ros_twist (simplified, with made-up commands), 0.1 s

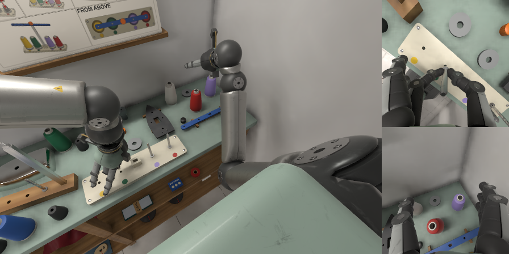R 623 -436 208, 76 -27 -59, -33 -94 0, 126, tips 0 -75 145, 23 74 147, 0 74 147, -23 74 147. L 465 27 71, 20 16 -97, 59 -81 -2, 2, tips 0 11 144, 23 -80 145, 0 -9 146, -23 -84 143. Base. Camera 119 -43 590, 53 -34 -78, -54 -84 0

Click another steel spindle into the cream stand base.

right_twist: {linear: {x: 0.000, y: 0.000, z: 0.000}, angular: {x: 0.00, y: 0.00, z: 0.00}}
right_gripper: {position: 0.126}
right_thumb: {thumb_x: 0.000, thumb_y: 0.000, thumb_z: 0.000}
right_index: {index_x: 0.000, index_y: 0.000, index_z: 0.000}
right_middle: {middle_x: 0.000, middle_y: 0.000, middle_z: 0.000}
right_ring: {ring_x: 0.000, ring_y: 0.000, ring_z: 0.000}
left_twist: {linear: {x: 0.000, y: 0.000, z: 0.000}, angular: {x: 0.00, y: 0.00, z: 0.00}}
left_gripper: {position: 0.000}
left_thumb: {thumb_x: 0.000, thumb_y: 0.000, thumb_z: 0.000}
left_index: {index_x: 0.000, index_y: 0.000, index_z: 0.000}
left_middle: {middle_x: 0.000, middle_y: 0.000, middle_z: 0.000}
left_ring: {ring_x: 0.000, ring_y: 0.000, ring_z: 0.000}
cmd_vel: {linear: {x: 0.000, y: 0.000}, angular: {z: 0.00}}
